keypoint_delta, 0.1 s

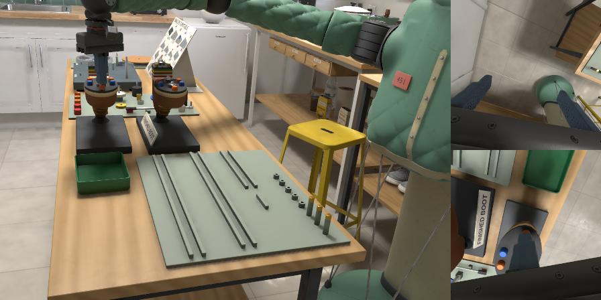R -306 295 1135, 0 100 0, -68 0 -74, 0. L 415 149 461, 0 100 0, -45 0 89, 110. Base. Camera 1306, 3 39 92, 100 -7 0

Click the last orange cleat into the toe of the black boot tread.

R500505500499500500499500500 L500500500500500500500500500 B500500500
